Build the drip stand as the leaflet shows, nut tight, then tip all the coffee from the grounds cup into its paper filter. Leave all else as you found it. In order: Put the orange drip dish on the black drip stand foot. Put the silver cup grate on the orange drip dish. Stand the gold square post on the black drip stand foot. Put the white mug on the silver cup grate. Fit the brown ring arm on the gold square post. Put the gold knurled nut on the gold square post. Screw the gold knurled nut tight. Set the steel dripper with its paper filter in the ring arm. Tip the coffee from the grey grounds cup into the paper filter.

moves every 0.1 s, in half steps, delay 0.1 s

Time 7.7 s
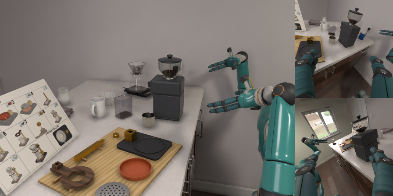C521 R602587590431507428432530567126t500425646i512574647m488574647e661655635 L574590469453538580580482557126t500575645i512426647m488426647e585629382

hold
R500496500 L500496500
R502484499e510482503 L502486499e486488508
R502470499e516466502 L502472499e477476513
R502458499501500502500e517456500 L502458499501500502500e479462512
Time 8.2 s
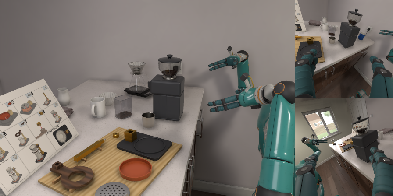C521 R602584590431507428432529567126t500425646i512574647m488574647e662654635 L574588469453538580580482557126t500575645i512426647m488426647e584628383

R502448499e513446501 L502448499e485452510
R504442499e511440502 L502444499e486446508
R504450499e511446500 L502450499e491452506
R502456499501500502500e511454496 L502456499501500502500e497460503
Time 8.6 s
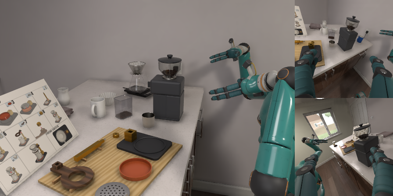C521 R603572589431507428432528567126t500425646i512574647m488574647e665642636 L574576469452537580581482556126t500575645i512426647m488426647e580618385

R500456500e510456494 L502458499e501462502
R502456499e510454494 L502458499e503460501
R502460499e512456493 L502460499e503460501
R502458499e512454491 L504458499e503462501
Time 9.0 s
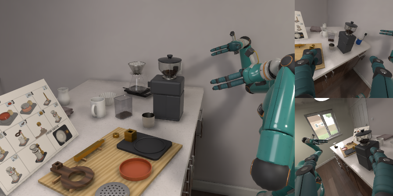C521 R603563589431506428432528567126t500425646i512574647m488574647e667632635 L575567469452536580581483556126t500575645i512426647m488426647e580609386

R502458499e513454489 L502458499e506462500
R502460499e516454487 L500460500e508464499
R499462498e518454486 L500460500e510464498
R496464501e519454484 L498464501e510466498
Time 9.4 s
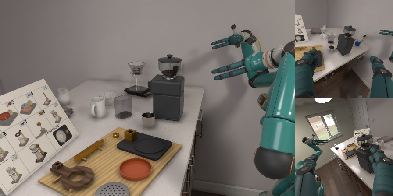C521 R604553589431506428431528567126t500425646i512574647m488574647e670622632 L575558468452536580581482556126t500575645i512426647m488426647e581600386

R494478502e522464480 L494476502499500498500e513476499
R493492503499500496500e523476482 L493488505499500496500e510488503
R491506506e515490490 L491502506e501498504
R493508505 Le496502506
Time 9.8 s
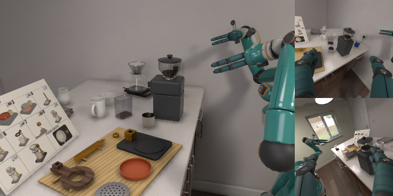C521 R603549589431506427432529567126t500425646i512574647m488574647e674614629 L574553469453537580581482556126t500575645i512426647m488426647e583594386

hold
hold
hold
L501498497500500500500
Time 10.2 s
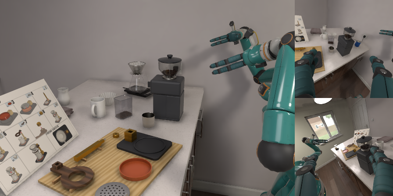C521 R602550590431507427432529567126t500425646i512574647m488574647e675614628 L573554469453538580580482557126t500575645i512426647m488426647e583595387

hold
L502498499
hold
hold
hold
